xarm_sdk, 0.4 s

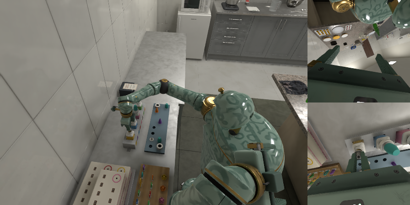R 560 -281 974, 0 0 -100, -25 -97 0, 13. L 183 264 1436, -84 -25 -48, -5 -84 54, 110. Base. Camera 483 421 1846, -8 -72 -69, -99 11 0
right.set_servo_cartesian([560.2, -281.1, 973.9, -180.0, 0.0, -14.5])
right.set_gripper_position(104)
left.set_servo_cartesian([183.2, 263.9, 1435.9, 131.8, 43.8, -41.5])
left.set_gripper_position(850)
base.move(0.0, 0.0, 0.0)

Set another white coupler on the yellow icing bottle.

right.set_servo_cartesian([558.8, -281.9, 969.0, -180.0, -0.2, -14.3])
right.set_gripper_position(68)
left.set_servo_cartesian([182.9, 264.1, 1436.0, 131.7, 43.8, -41.5])
